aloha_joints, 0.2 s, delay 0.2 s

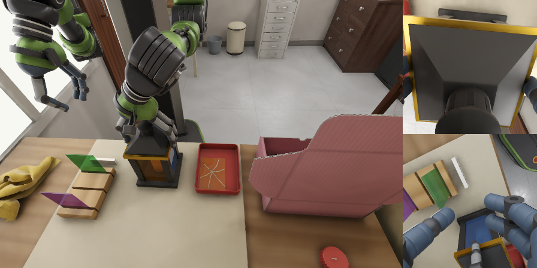R joints -10 4 131 -29 -104 -147, 470 -208 257, 0 0 -100, -79 62 0, 30, tips 0 -24 145, 12 23 147, -12 23 146. L joints -21 29 78 41 -102 102, 573 -43 163, -1 1 -100, -34 -94 -1, 107, tips 0 62 146, 12 -63 147, -12 -63 147. Torso joints 695. Base. Camera 936 15 547, -66 15 -74, 26 96 -4
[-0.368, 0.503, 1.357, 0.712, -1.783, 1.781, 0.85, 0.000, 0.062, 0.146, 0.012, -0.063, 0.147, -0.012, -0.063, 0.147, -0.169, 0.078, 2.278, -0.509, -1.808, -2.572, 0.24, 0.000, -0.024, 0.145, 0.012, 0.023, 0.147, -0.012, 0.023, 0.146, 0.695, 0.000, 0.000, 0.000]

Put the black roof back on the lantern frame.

[-0.370, 0.500, 1.334, 0.708, -1.762, 1.763, 0.73, 0.000, 0.043, 0.148, 0.012, -0.047, 0.149, -0.012, -0.045, 0.149, -0.169, 0.077, 2.278, -0.509, -1.808, -2.572, 0.24, 0.000, -0.024, 0.145, 0.012, 0.024, 0.147, -0.012, 0.023, 0.146, 0.695, 0.000, 0.000, 0.000]
